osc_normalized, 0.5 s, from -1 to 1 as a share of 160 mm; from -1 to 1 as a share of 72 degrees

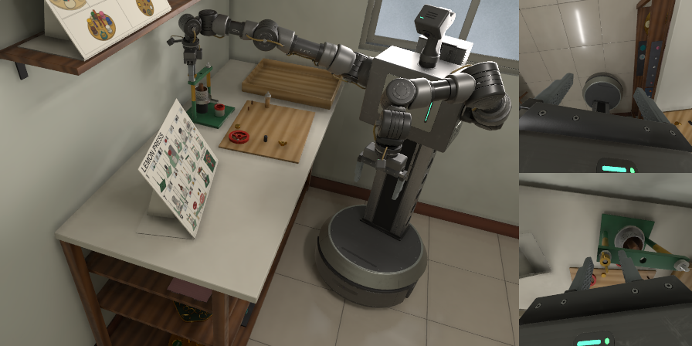R 440 -814 223, 0 0 -100, -78 -62 0, 46. L 607 102 234, 0 0 -100, 0 -100 0, 110. Base. Camera 1576 373 1001, -64 -46 -62, -61 79 5

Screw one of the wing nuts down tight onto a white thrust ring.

[0.001, -0.003, -0.001, 0.001, 0.001, -0.106, 1.00, 0.000, 0.000, 0.000, 0.000, 0.000, 0.000, -1.00, 0.000, 0.000, 0.000]
